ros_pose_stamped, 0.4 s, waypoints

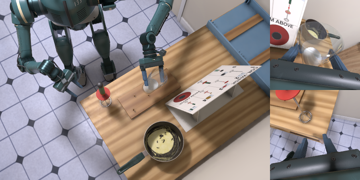R 493 -39 90, 39 48 -78, 77 -64 -1, 45. L 568 351 201, 89 -2 -45, 15 -93 34, 82. Base. Camera 980 149 1331, -32 8 -94, 21 98 1
right_pose: {position: {x: 0.4929, y: -0.0393, z: 0.0901}, orientation: {x: -0.856, y: -0.398, z: -0.297, w: 0.145}}
right_gripper: {position: 0.0449}
left_pose: {position: {x: 0.5678, y: 0.3509, z: 0.2007}, orientation: {x: 0.838, y: 0.153, z: 0.513, w: 0.106}}
left_gripper: {position: 0.0819}
base: {forward: 0.0000, left: 0.0000, turn_left: 0.000}

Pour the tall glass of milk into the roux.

right_pose: {position: {x: 0.4928, y: -0.0387, z: 0.0902}, orientation: {x: -0.856, y: -0.398, z: -0.297, w: 0.145}}
left_pose: {position: {x: 0.5692, y: 0.3447, z: 0.2036}, orientation: {x: 0.838, y: 0.144, z: 0.513, w: 0.116}}
left_gripper: {position: 0.0740}
